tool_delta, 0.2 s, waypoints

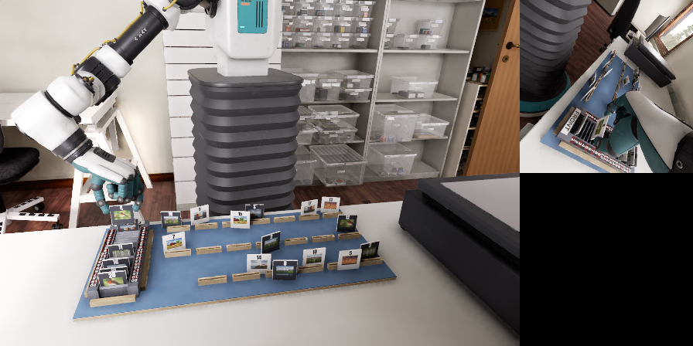R -279 352 630, 0 100 0, 98 0 20, 27, tips 15 17 124, 15 74 125, 7 43 69, -10 40 61, -21 40 55. Base. Camera 460, 1 39 92, 100 -2 0

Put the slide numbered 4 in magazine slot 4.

R501501519500499500485t500504500i500495500m500500501r500500501l501500500 B500500500
